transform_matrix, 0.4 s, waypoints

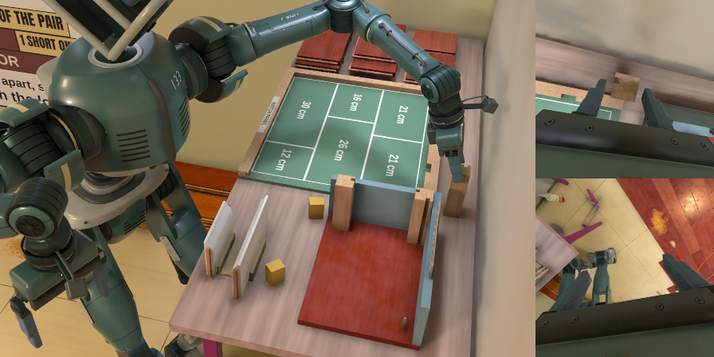R 342 -370 239, 0 0 -100, 0 -100 0, 110. L 559 444 128, 30 15 -94, 44 -90 0, 55. Base. Camera 958 -643 1012, -50 58 -65, 76 65 0
right matrix: 1.000 0.000 -0.002 0.342 0.000 -1.000 -0.002 -0.370 -0.002 0.002 -1.000 0.239; gripper: 0.110
left matrix: 0.844 0.442 0.304 0.559 0.416 -0.897 0.148 0.444 0.338 0.002 -0.941 0.128; gripper: 0.055
base: 0.000 0.000 0.000

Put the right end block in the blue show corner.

left matrix: 0.842 0.441 0.310 0.563 0.418 -0.897 0.141 0.445 0.341 0.011 -0.940 0.116; gripper: 0.052
